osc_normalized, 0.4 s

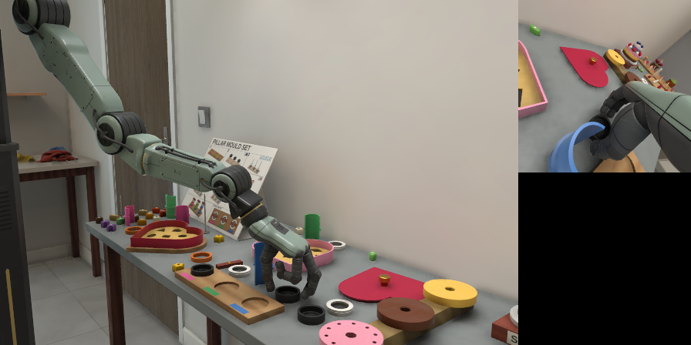R 244 -698 827, 0 0 -100, 34 -94 0, 62, tips 19 16 148, 31 97 150, 8 97 150, -13 49 80. Base. Camera -554 -1303 1262, 75 64 -17, 65 -76 -1

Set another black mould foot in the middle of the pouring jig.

[-0.005, 0.002, 0.000, 0.000, 0.000, 0.000, 0.19, 0.000, 0.034, 0.000, 0.000, -0.055, 0.000, 0.000, -0.056, 0.000, 0.000, 0.000, 0.000, 0.000, 0.000, 0.000]
